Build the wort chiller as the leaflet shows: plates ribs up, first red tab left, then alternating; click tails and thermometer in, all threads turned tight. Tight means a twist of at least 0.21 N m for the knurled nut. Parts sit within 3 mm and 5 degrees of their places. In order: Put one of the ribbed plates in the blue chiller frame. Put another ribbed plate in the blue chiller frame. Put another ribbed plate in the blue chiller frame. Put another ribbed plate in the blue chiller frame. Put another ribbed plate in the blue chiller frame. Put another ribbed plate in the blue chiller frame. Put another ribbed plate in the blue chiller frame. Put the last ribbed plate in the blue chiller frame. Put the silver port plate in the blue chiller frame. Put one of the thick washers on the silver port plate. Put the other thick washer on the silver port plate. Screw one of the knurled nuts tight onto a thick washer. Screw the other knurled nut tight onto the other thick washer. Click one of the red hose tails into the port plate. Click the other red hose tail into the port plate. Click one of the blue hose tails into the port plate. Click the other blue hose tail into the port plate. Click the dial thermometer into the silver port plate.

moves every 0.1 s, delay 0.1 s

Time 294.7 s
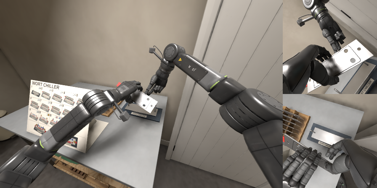C532 R507562360440567457520565574014t515532625i524562625m507561625r490541565l478539559e568539296 L490566357524573564442564449065t516493625i521413626m504414625r487414622l472417609e405587284 E501518

R529494488503505492500 L503500505495498501500
R540494482504507489500 L504501508492496501500
R548493478505509487500 L505503511490495501500
R552492477505509485500 L505504515487494501500
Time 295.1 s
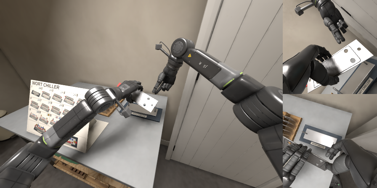C532 R518559357444574463530560574014t515533625i524562625m507561625r490541566l478540559e578537293 L491567360521577560443560444065t516493625i521413626m504414625r487414622l472417609e407585286 E501518

R551492476505509485500 L506506518484493502500
R551493476505509485500 L506506521482492502500
R550493477505509485500 L507506522481491502500
R551493477505509485500e531487475 L507507524480490502500
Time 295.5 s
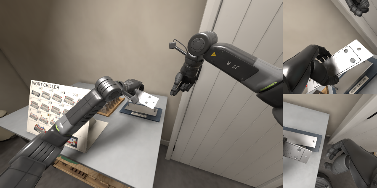C532 R539557348456586476551546573014t515533625i524562625m507561625r490541566l478540559e595534285 L493570366515589544448545427065t516493625i521413626m504414625r487414622l472417609e416579292 E501518

R550493477505509485500e528482471 L507507523480491502500
R550492476505509485500e527479467 L506508524480491502500
R549492476505509485500e524483468 L506507522482491502500
R550493476505509485500e522486468 L505511520483492502500
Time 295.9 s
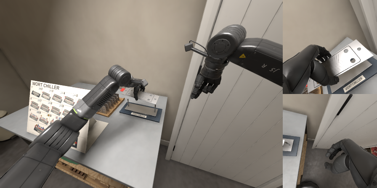C531 R560555340472595488568528568014t515533625i524562625m507561625r490541566l478540559e607528273 L495575376508598518457520412065t516493625i521413626m504414625r487414622l472417609e430569298 E501518

R549494477505510485500e519487469 L503513515488494501500
R549495477505510485500e518492470 L501516509492496501500
R540507481504508487500 L499517504
R526528487502505491500 L499516501499499500500
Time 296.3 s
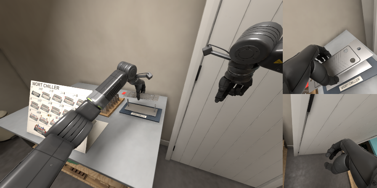C532 R581554332491600498580508559014t515533625i524562625m507561625r490541566l478540559e616523260 L497581382506600499465501406065t515493624i521413626m504413625r487415622l472417609e442561300 E501518

R513540494501502495500 L499514500
R504537497500501498500 L499510499
R500522498 L499506499
R499509498
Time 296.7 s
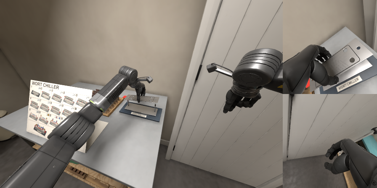C532 R589566328500600500583500555014t515533625i524562625m507561625r490541566l478540559e621529256 L497587382505600498466500406065t515493624i521413626m504413625r487416622l472417609e443564300 E501518

hold
R499499499
hold
hold
hold
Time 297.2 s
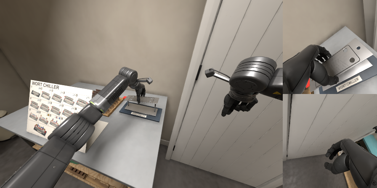C532 R589569328500600500583500555014t515533625i524562625m507561625r490541566l478540559e622530256 L497587382505600498466500406065t515493624i521413626m504413625r487416622l472417609e442565300 E501518

R498498499 L498498498
R497497499
L497498499
R498498499 L498498499
hold
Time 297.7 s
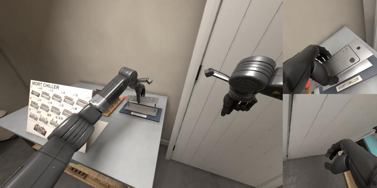C532 R589569328500600500583500555014t515533625i524562625m507561625r490541566l478540559e621530256 L497587382505600498466500406065t515493624i521413626m504413625r487416622l472417609e442565300 E501518

hold
L500500498501500502500
L500503498502500505500
L501505498503501507500
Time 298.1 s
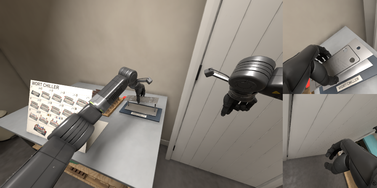C532 R589569328500600500583500555014t515533625i524562625m507561625r490541566l478540559e621530256 L497587382505600499466500406065t515493624i521413626m504413625r487416622l472417609e442565300 E501518

L501505498503501506500
L500504498502500504500
L499504498
L499504499
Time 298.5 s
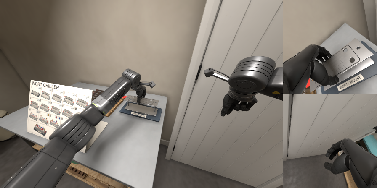C532 R589569328500600500583500555014t515533625i524562625m507561625r490541566l478540559e621530256 L497590382497600502465501406065t515493624i521413626m504413625r487416622l472417609e443566299 E501518

L499504499
hold
hold
hold
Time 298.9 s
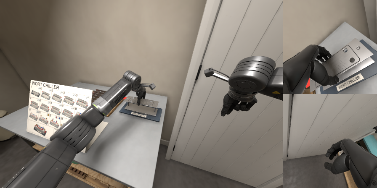C532 R589569328500600500583500555014t515533625i524562625m507561625r490541566l478540559e621530256 L497592382496600502466500406065t515493624i521413626m504413625r487416622l472417609e443567299 E501518

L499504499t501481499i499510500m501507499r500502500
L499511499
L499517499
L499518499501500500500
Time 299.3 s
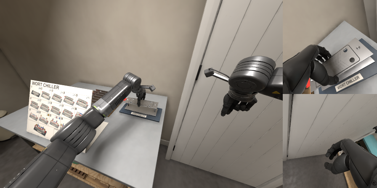C532 R589569328500600500583500555014t515533625i524562625m507561625r490541566l478540559e621530256 L497595382496600502466501406065t515493625i521413626m504413625r487417622l472417609e443568299 E501518

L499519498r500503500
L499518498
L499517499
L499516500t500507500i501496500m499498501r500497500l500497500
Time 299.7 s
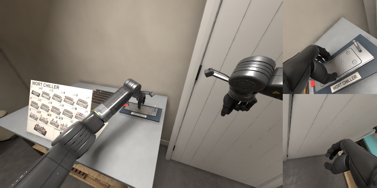C532 R589569328500600500583500555014t515533625i524562625m507561625r490541566l478540559e621530256 L497603382496600503466501406042t516478624i520422626m505420625r487419622l472417609e442573298 E501518

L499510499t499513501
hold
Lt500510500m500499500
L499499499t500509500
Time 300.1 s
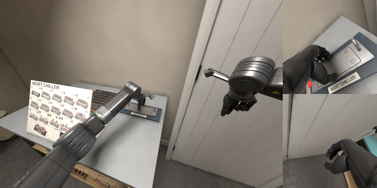C532 R589569328500600500583500555014t515533625i524562625m507561625r490541566l478540559e621530256 L497606382496600503466501406052t515484624i521417626m504417626r487416622l472414609e442575298 E501518

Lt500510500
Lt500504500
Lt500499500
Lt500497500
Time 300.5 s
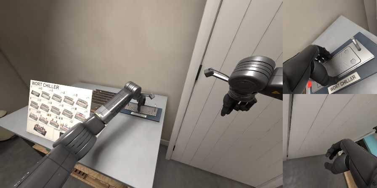C532 R589569328500600500583500555014t515533625i524562625m507561625r490541566l478540559e621530256 L497606382496600503466501406061t515493624i521417626m504417625r487416622l472414609e442575298 E501518

L499498499t500502500i500494500m500495500r500495500l501498500
L499496499t500509500i500489500m500489500r500489500l500490498
L499495499t500511500i500488500m500488500r500488500l500489497
hold
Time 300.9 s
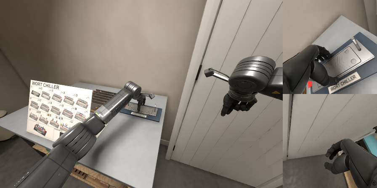C532 R589569328500600500583500555014t515533625i524562625m507561625r490541566l478540559e621530256 L497605382496600503466501406073t515497624i521409626m504409626r487409622l472408608e442575298 E501518

hold
L499498499
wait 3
L499488499
L499475499
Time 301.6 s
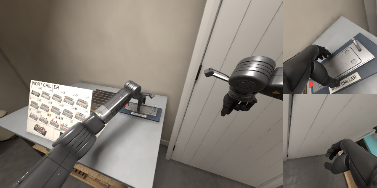C532 R589569328500600500583500555014t515533625i524562625m507561625r490541566l478540559e621530256 L497605382496600503466501406084t515503624i521404626m504404625r487403622l472404606e442574298 E501518

L500458499
L499449498
L499441498
L497442496
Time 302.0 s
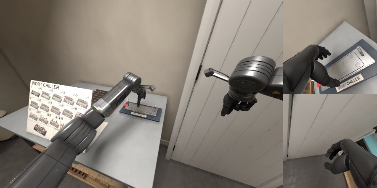C532 R589569328500600500583500555014t515533625i524562625m507561625r490541566l478540559e621530256 L497591382496600503466501406084t515503624i521404626m504404625r487403622l472404606e443567299 E501518

L492448485
L484457472e477489500
L474471457500500499500e459506498
L467484446e451517495
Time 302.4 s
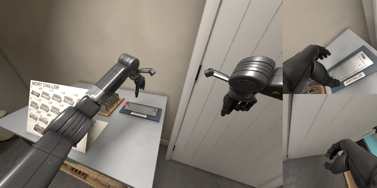C532 R589569328500600500583500555014t515533625i524562625m507561625r490541566l478540559e621530256 L494570377496600503466502406084t515503624i521404626m504404625r487403622l472404606e440557300 E501518

L463492439e449522491
L463493437
L464492436e451507485
L464492436e444491480
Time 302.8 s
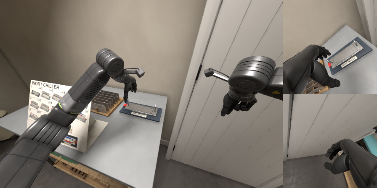C532 R589569328500600500583500555014t515533625i524562625m507561625r490541566l478540559e622530256 L481565354497600504466503406084t515503624i521404626m504404625r487403622l472404606e421565297 E501518

L462492435498500500500e436477472
L462492435e437473466
L461492436e442474461
L460492439497501499500e451483460
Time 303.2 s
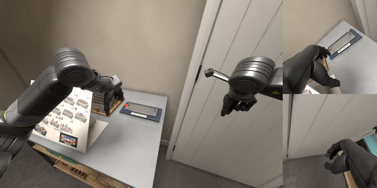C531 R589569329500600500583500555014t515533625i524562625m507561625r490541566l478540559e622530256 L467562329497600504466503406084t515503624i521404626m504404625r487403622l472404606e397558287 E501518

L453490449e453492455
L444487461e455499450
L436483481498500499500
L433482499
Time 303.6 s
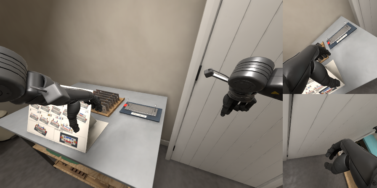C531 R589569329500600500583500555014t515533625i524562625m507561625r490541566l478540559e622530257 L449558309498600503465502406084t515503624i521404626m504404625r487403622l472404606e378554269 E501518

L434481513498500499500
L439483518499500499500
L455492515
L472502509500500500500
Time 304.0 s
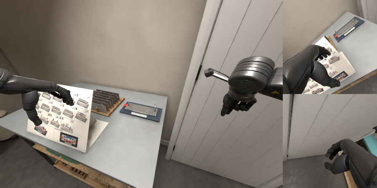C532 R589569329500600500583500555014t515533625i524562625m507561625r490541566l478540559e622530257 L423551312500600501465501406084t515503624i521404626m504404625r487403622l472404606e369555253 E501518

L487505504
hold
L500500499
hold
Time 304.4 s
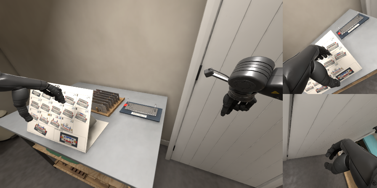C532 R589569329500600500583500555014t515533625i524562625m507561625r490541566l478540559e622530257 L415552315501600500465501406084t515503624i521404626m504404625r487403622l472404606e367556250 E501518

hold
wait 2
L502499499
hold
hold
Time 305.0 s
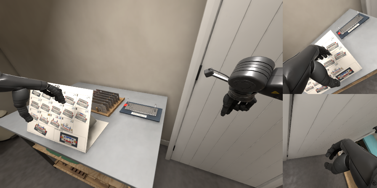C532 R589569329500600500583500555014t515533625i524562625m507561625r490541566l478540559e622530257 L416552315500600501465501406084t515503624i521404626m504404625r487403622l472404606e367556250 E501518

hold
B501502503
B505510515
B511523533
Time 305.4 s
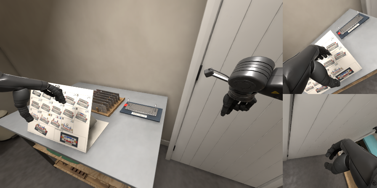C531 R589569329500600500583500555014t515533625i524562625m507561625r490541566l478540559e622530256 L416552315500600501465501406084t515503624i521404626m504404625r487403622l472404606e367556250 E501518

L496501501 B516535551
B520544562
B521547568
B521547567
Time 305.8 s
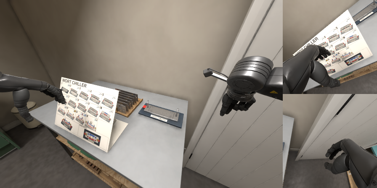C532 R588569329500600500583500555014t515533625i524562625m507561625r490541566l478540559e625530253 L415552315500600500465500406084t515503624i521404626m504404625r487403622l472404606e370556251 E501518

B518540559
B514531545
B508519528
B505509514
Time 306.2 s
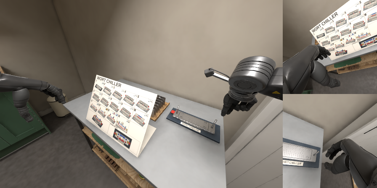C532 R590569328500600500583500555014t515533625i524562625m507561625r490541566l478540559e625530254 L416552314501600500465501406084t515503624i521404626m504404625r487403622l472404606e370555250 E501518

B508508515
B516516530
B525526549
B532534562
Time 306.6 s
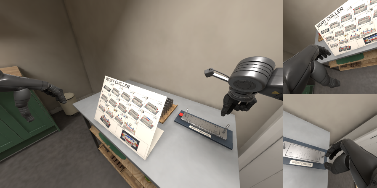C531 R589570329499600501583501555014t515533625i524562625m507561625r490541566l478540559e622531255 L416551315499600501465501406084t515503624i521404626m504404625r487403622l472404606e367556253 E501518

B535538568
B534538567
B531534560
B524526547
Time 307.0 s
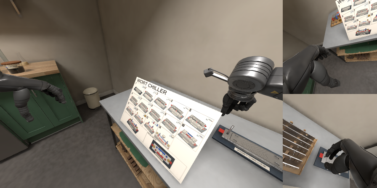C532 R589569328500600500583500555014t515533625i524562625m507561625r490541566l478540559e625530251 L416552315500600500465500406084t515503624i521404626m504404625r487403622l472404606e370555250 E501518

B516516531
hold
hold
hold
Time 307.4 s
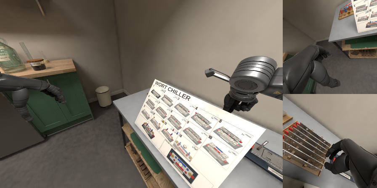C532 R590569328500600500583500555014t515533625i524562625m507561625r490541566l478540559e623530256 L417552314501600500465501406084t515503624i521404626m504404625r487403622l472404606e368555249 E501518

hold
hold
hold
hold
